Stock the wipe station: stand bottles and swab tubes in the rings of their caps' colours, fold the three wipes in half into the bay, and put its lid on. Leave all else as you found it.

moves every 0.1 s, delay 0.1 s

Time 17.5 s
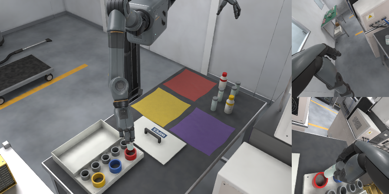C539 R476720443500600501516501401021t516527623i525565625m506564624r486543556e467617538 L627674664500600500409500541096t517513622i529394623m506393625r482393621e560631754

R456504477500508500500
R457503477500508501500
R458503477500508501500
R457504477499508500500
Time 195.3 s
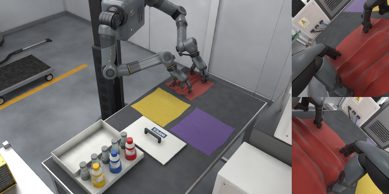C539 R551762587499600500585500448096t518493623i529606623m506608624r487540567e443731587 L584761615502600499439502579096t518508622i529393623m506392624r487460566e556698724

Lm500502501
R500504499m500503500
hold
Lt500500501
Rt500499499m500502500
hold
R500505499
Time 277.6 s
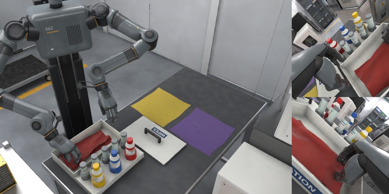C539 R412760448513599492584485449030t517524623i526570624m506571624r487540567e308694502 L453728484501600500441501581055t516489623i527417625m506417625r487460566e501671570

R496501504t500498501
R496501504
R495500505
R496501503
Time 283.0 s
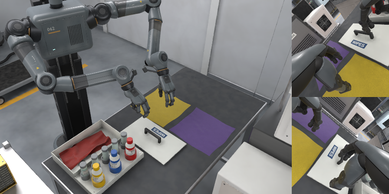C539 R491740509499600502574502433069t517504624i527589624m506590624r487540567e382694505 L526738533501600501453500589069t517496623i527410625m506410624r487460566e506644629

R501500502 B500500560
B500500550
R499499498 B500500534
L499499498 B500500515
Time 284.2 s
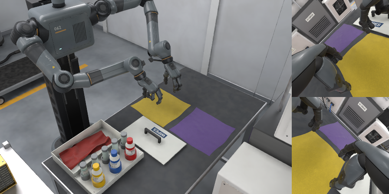C539 R504739531499600501585502448069t517504624i527589624m506590624r487540567e400694507 L535738560501600501438500579069t517496623i527410625m506410624r487460566e497644654

R500504500 L500504500
R500508500 L500508500
R499514499500501500500 L500513500
R499517499 L500517500500501500500
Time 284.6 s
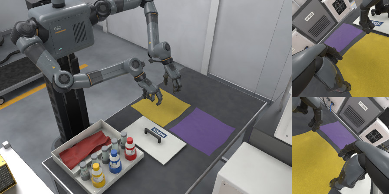C539 R504742531499600501585502447069t517504624i527589624m506590624r487540567e400694508 L535740560501600501438500579069t517496623i527410625m506410624r487460566e497646653

R500520499500501500500 L500520500
R500521499 L500520500
R499521499499501500500 L500521500
R499520499 L500521500500501500500
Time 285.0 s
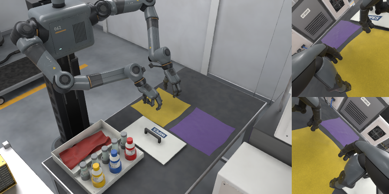C539 R504752530498600501584502446069t517504624i527589624m506590624r487540567e399697511 L535750560501600501439500579069t517496623i527410625m506410624r487460566e498653652

R500519500 L500519499
R500517499500501501500 L500516500
R499513499 L500512500
R499508499 L500508499500501500500
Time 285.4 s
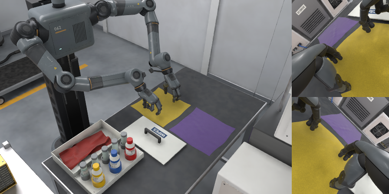C539 R504759530497600500584502445069t517504624i527589624m506590624r487540567e399699513 L535757560500600501440499580069t517496623i527410625m506410624r487460566e498659650

hold
R500501500
L499500500
hold
hold
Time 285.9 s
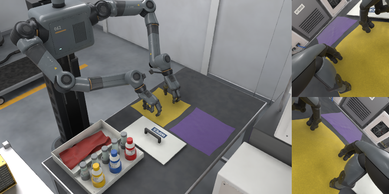C539 R504760530498600500584502445069t517504624i527589624m506590624r487540567e399699514 L535759560500600501440499580069t517496623i527410625m506410624r487460566e498659650

R500501500 L500501501
R500503500 L500503501
R499503500 L500503500
R499503500 L500503500
R500503500 L500503500
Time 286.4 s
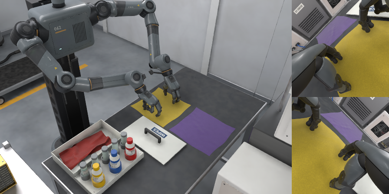C539 R504761530498600500584502445069t517504624i527589624m506590624r487540567e399699514 L535760560500600501441499580069t517496623i527410625m506410624r487460566e498660650

R500504500 L500503500
R500503500 L500503500
R500503500
R500504500 L500504500
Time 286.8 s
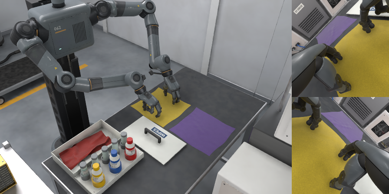C539 R504762530498600500584502445069t517504624i527589624m506590624r487540567e399699514 L535760560501600501441500580069t517496623i527410625m506411624r487460566e498661650

R500504500
R500504500m500501501 Lm500498501
Rt500499500
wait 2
R500504500500500500500 L500504501m500497501
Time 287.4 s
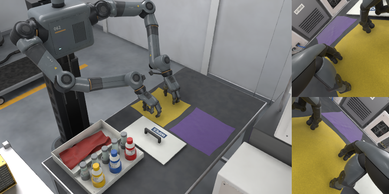C539 R504762530498600500584501445069t517504624i527589624m506590624r487540567e399699515 L535760560501600500440500580069t517496623i527410625m506411624r487460566e498661650

R500504500500500499500 L500504501499499500500
R500504500500500499500
Rt501498499 L500504501500500500500m500497501
hold
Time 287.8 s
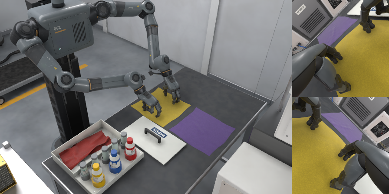C539 R504762530500600499584500445069t516504624i527589624m506590625r487540567e399700514 L535760560502600499440502580069t516496623i527410625m506410625r487460566e498662650

R500504499
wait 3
Rt501499500
Rt501506501i499494500m500495500 Lt500495500i499506500m500504500
Rt501507501 Lm500505500
Ri499494501 Lt500494500i499506500
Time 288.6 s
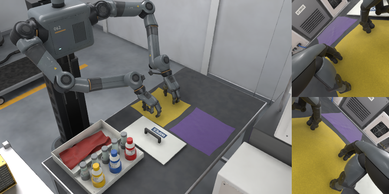C539 R504762530500600499584500445069t516504623i527588624m506590625r487540567e399700514 L535760560502600499440502580068t517496623i527412625m506410625r487460566e498662651

Ri499494500m500495500 Li500505500
R501503499m500495500 Lt500494500i500505500m500505500
Rt501501500i500495500 L500505500t500494500i500505500
Ri500495500m500495500 Lt500494500i500505500
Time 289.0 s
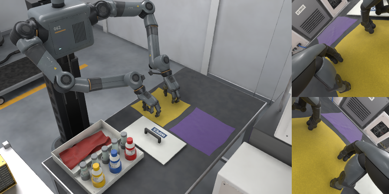C539 R504762530500600499584500446061t516505624i527579625m506586625r487540567e399700514 L535760560502600499440502580062t517494623i527420625m506411625r487460566e498662651

Ri500495500m500495500 Lt500498500i500505500m500505500
Ri500495500m500495500 L500504501i500505500m500501500
R500504499i500495500m500495500 Li500505500
Ri500495500m500495500 Li500505500
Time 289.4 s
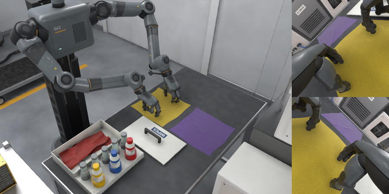C539 R504762530500600499584500446058t516504623i526573625m506584625r487540567e399700514 L535760560502600499440502580059t516494623i526426625m506412625r487460566e498662650

Ri500495500m500495500 Li500505500
Ri500495500m500499500 Li499505500
Ri500495500 Li499506500
Ri500495500 L499505501t500494500i500504499m500502499
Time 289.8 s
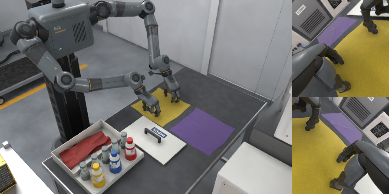C539 R504762530500600499584499446055t516504623i525566625m506584625r487540567e399700514 L536760560502600499440502580057t516494623i526428625m506412625r487460566e498662651

Ri500495500 Lt501483499i499508498m500508499r500500498
Ri499494500 L499505502t502474497i499513496m500512498r500500497
Rt500507500i500496499m500498499 Lt502470495i499514496m500512498r500500497
R500504500t501517500i499490497m500492499r500500498 Lt502472495i499511497m500510498r500500497
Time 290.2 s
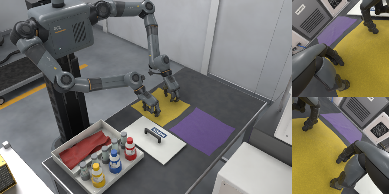C539 R504762530500600499584499445053t517505623i525565626m506583625r487540567e399700514 L535760561502600500440501580042t516487623i525437623m506420624r487460565e498662651

R499504499t501527497i499485495m500487497r500500497 L501503497t502482496i499509499m500509499r500500497
R499504498t502530496i499486495m500487497r500500497 Lt501489497i499508499m500509499r500500497
Rt503528495i499489497m500490498r500500497 L500502500t501492498i499508499m500509499r500500497
R501501499500500500500t502520495i499491498m500491499r500500497 L501501499t501492498i499509498m500507499
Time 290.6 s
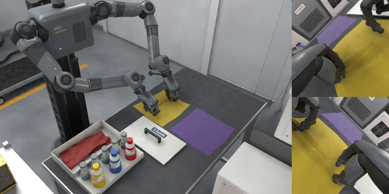C539 R503763530499600500584500445015t517528622i524549621m506569622r487540564e398700514 L535761560502600499440502580002t518460619i524448622m506434621r487460560e498663650

R501499500t501512496i499491499m500492499r500500497 Lt501491497i499510497m500506499r500499498
Rt501512496i499489498m500492499r500500497 Lt501489496i499511497m500505499r500499498
Rt502513496i499487496m500493499r500500497 Lt501487496i499511497m500505500
Rt502511497m500494499r500501497 L500502501t502487496i499512497m500504500r500499499
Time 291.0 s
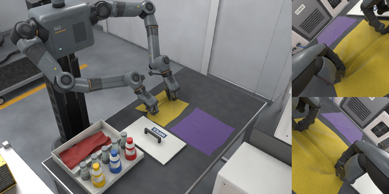C539 R504762530499600500584500446000t517538619i523546623m506560621r487540560e398700514 L535761560502600499440502580000t517459619i524451623m506441620r487459558e498662650

Rt503513496m500495499 Lt503486495i499513495m500504499
Rt503514496m500495500 Lt504484494i499514494m500504499r500499499
Rm500496500r500501499 Lm500504499
Rt504515495m500497500 Lt504483494
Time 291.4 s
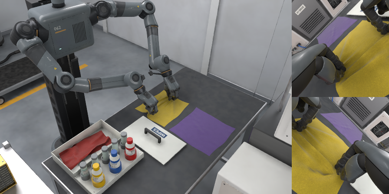C539 R504762530500600500584500445000t515539620i523546623m506553620r487541558e398700514 L535760560502600499440502580000t515459620i524453624m506445620r487458557e498662650

Rm500497499r500501499 Lm500504499
Rt504515494r500501499 Lt505482493
Rm500496498
Lm500502500
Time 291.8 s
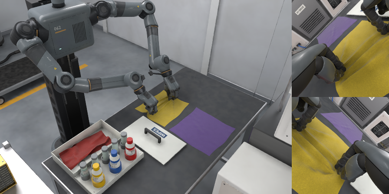C539 R503762530499600500584500445000t515540620i523546623m506551621r486543556e398700514 L535761560502600499440502580000t515458621i524453624m506448620r486458556e498662650

hold
Rt505515494m500498499 Lt505482492m500502499
Lm500502499
hold
R500499500 L500500500
R500496500 L500498500
R500493500 L500494500
R500491500 L500491500
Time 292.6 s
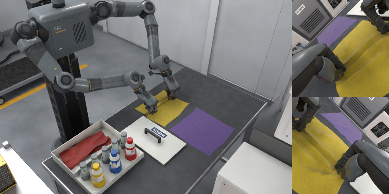C539 R504761530499600500584500445000t515541620i523546623m506550620r486543556e398700514 L535760560502600499440501580000t515458621i524452624m506449620r486458556e498661651

R500488500 L500488500
R500487500t502494503i500501500m500506504r500498508 L500487500
R500492500t502498503m500503504r500498511 L500492500t505482492
Ri500502501m500501504
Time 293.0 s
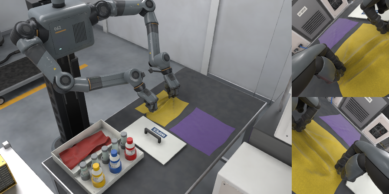C539 R504757530500600500584500445000t515539621i523547624m506551621r487542558e398699513 L535756560502600499440502580000t515458621i524452624m506449620r486458556e498658651

Rt502503501i500505501m500497501r500500504
R500500500t502504501 L500500500
R500499500t502499500i500504499m500504499 L500499500
R500496500t502493500i501512501m500511500 L500496500
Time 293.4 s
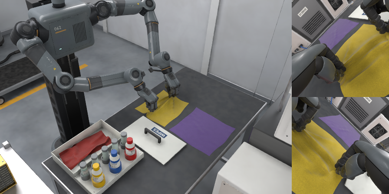C539 R504756530499600500584500445000t515539624i524549624m506552625r487541567e398699512 L535755560502600499440502580000t515458621i524452624m506449620r486458556e498658651

R500493500t501487500i502517500m500515500 L499493500
R499490500t500483500i502521500m500517500 L499490500
R499489500t500482500i502519500m500517500 L500489500
R499489500t500487500i501514500m500513500 L500488500
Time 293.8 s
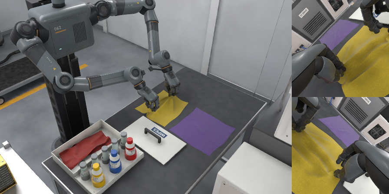C539 R504754530499600500584500446023t517527624i525566625m506567624r487541567e398699512 L535752560502600499440502580000t515458621i524452624m506449620r486458556e498656652

R500489500t500492500 L500489500
R500489500 L500490500
R500491500 L500492500
R500494501 L500495500
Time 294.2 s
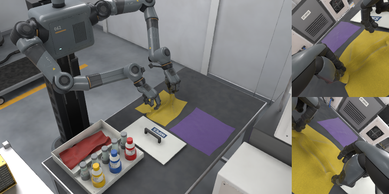C539 R504749530499600500584500445050t517514624i527580625m506580624r487541567e398698511 L535748560502600499440502580000t515458621i524452624m506449620r486458556e497652653

L500498500
R500500500 Lt504485495i499508496m500501500r500499499
Lt503493498i500503498m500497502r500499498
L500501500t502502501i500500499m500494503r500499498
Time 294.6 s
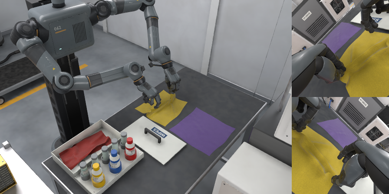C539 R504747530499600500584500446050t516513624i527580625m506580624r487541567e398698511 L535746560502600499440502580000t515457621i524451624m506448621r486457556e497651653

L500506500t501505501i500499500m500494503r500500501
L499511500r500501502
L500512500t501506501i500496501m500496501r500502504
L500509500t500505501i501493501m500498501r500502507
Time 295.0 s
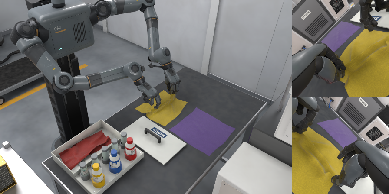C539 R504748530499600500584500445050t516513624i527580625m506580624r487541567e398698511 L535749560502600500440501580000t516462622i524448625m506441624r486457556e498654652

Lt500510501i501485500m500493500r500500507
L500501500t500513501i501484500m500490500r500501506
Lr500501505
Lr500501503
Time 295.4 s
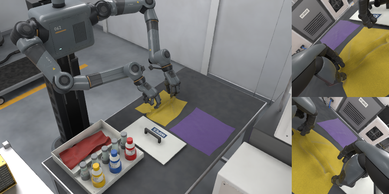C539 R504748530499600500584500445050t516513624i527580625m506580624r487541567e398698511 L535751560502600499440501580020t516472623i525435625m506434625r487459564e498655652

Lt501501500i500499499
hold
hold
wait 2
R499501501499500498500t500502500 L498499501499500499500t500503500i500497500m500497500
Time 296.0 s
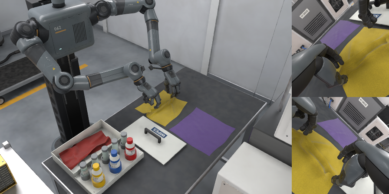C539 R504748530499600500584500445050t516513624i527580625m506580624r487541567e398698511 L535751560502600499440502580030t517476624i526430624m506430625r487460567e498655652

R497502503498500497500t501506500i500498500m500498500r500500499 L496498503497499498500
R495503505497499496500t500502500r500499500 L494498505496499497500t500504500i500496500m500496500
R494504506496499494500t500504500i500497500m500498500r500500499 L493498506495499496500m500498500
R493505506495499493500t500499500i500499500r500500501 L493498506493499495500t500504500i500497500m500497500
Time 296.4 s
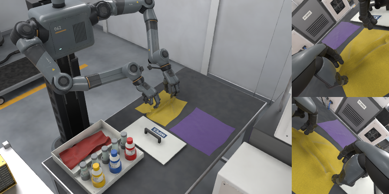C539 R503748531503600497584496446045t517517624i526579625m506579624r487540566e397699510 L534751561505600496440506579036t517479624i526427624m506427625r487460567e496656655

R492506507495499493500t500498500 L492498507493499495500
R493507507496500493500 L492500506493499495500t500504500i500497500m500497500
R495509505496500493500 L493502505493499496500e489511513
R496514504r500500499e495503500 L495510505496500497500
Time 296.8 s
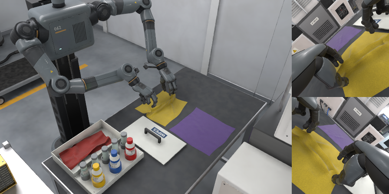C539 R500751534515598489583481448046t517516624i526578625m506578624r487540567e391703510 L531750564513598485439520577044t517484624i526423624m506423625r487460567e490660663

R497518503 L498515503499500499500
R499517501 L499515501
R500512500500499500500 L500511500
R500506500 L499506500
